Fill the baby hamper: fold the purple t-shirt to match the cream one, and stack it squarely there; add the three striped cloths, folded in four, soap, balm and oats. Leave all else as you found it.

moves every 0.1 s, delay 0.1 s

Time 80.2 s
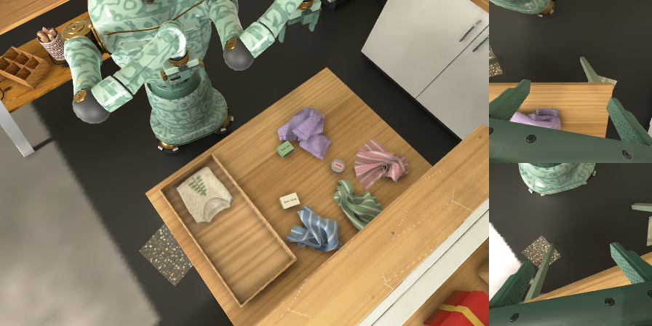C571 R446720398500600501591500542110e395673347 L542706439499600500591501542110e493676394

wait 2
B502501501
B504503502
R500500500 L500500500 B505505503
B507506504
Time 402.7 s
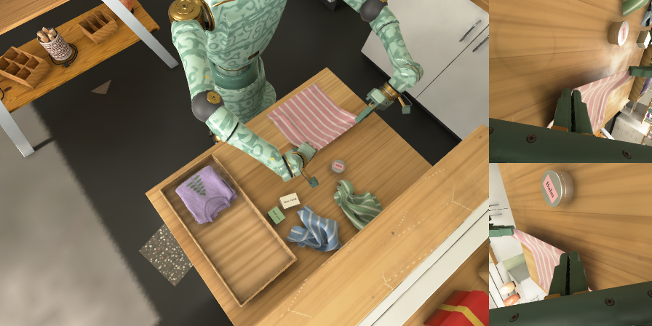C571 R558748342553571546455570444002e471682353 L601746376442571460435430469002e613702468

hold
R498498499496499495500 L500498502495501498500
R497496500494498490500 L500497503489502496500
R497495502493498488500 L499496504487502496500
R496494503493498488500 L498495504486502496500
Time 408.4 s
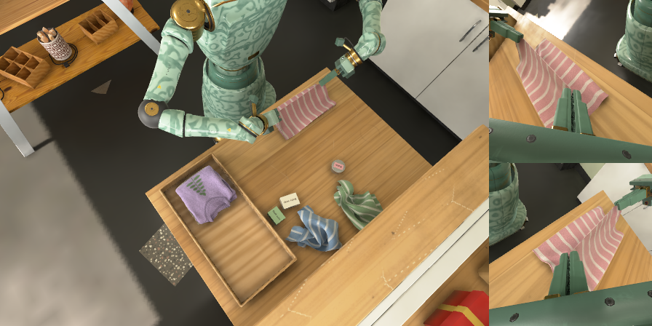C571 R526745382549562561576435505002e428696356 L570744416430563467523565573002e617715506

R497503502492498499500 L499503503497502493500
L499501502
hold
hold
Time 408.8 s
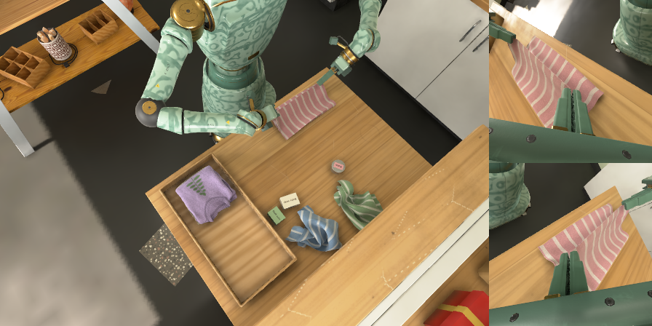C571 R525746383549568555574435515002e427695356 L569746417435568466532565569002e617714507

R498505506495499498500 L499504504497501495500
R495510511490498497500 L498509507494502491500
R493512514488499496500 L496511508493502490500
R494512513489499496500 L496512508493502490500
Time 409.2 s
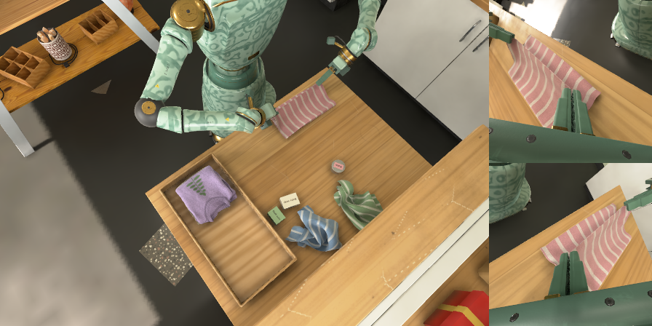C571 R524749385550571551572434521002e426695356 L568748418439571464537566566002e617714509

R494512510490499497500 L496512508494501490500
R495510507491499498500 L497509506495501491500
R497507504491499498500 L497507504496501492500
R498505502492500498510 L498505502497500493510
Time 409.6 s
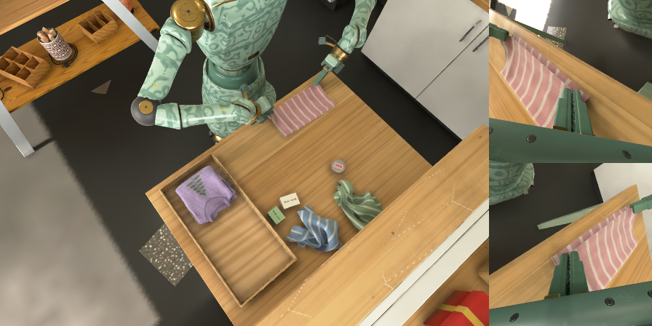C571 R522754390553575540569435532002e423695357 L567753421449575458548565559002e617714514

R500501502496500499508 L498502501498500496508
R502498502499500500514 L498498499499500499506
R503496502 L498496498
R502496502 L498495498500500500508
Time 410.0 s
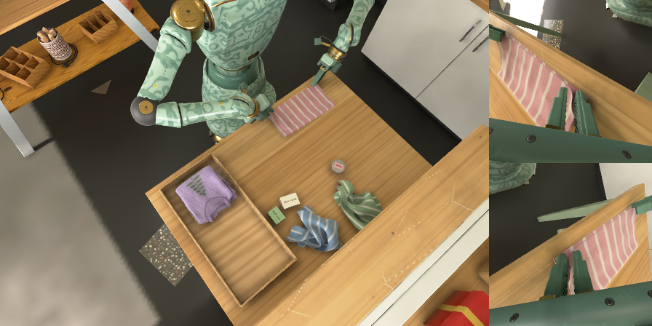C571 R522755390554577535568436537018e423695357 L566754421454577456552564557012e616714514

R499496500 L501496500
R495497497500500500503 L505497504500500500505
R492497493 L508497507
R490498492 L510497509
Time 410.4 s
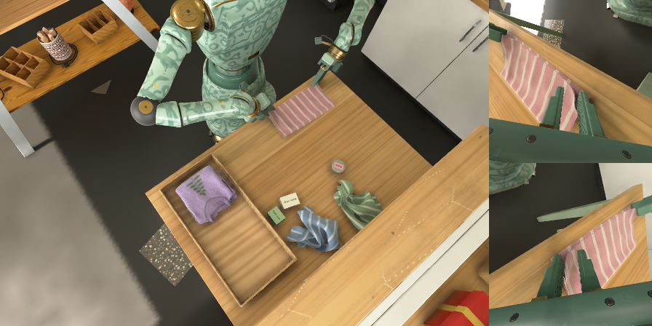C571 R522753390554577535568436537021e423695357 L567753421454577456552564557021e617713514

R490497493 L509497508
R492496494500500500504 L507497506500500499504
R496493494500503504500 L504494503501501496500
R499490494500505509500e509490494 L502490502503502493503
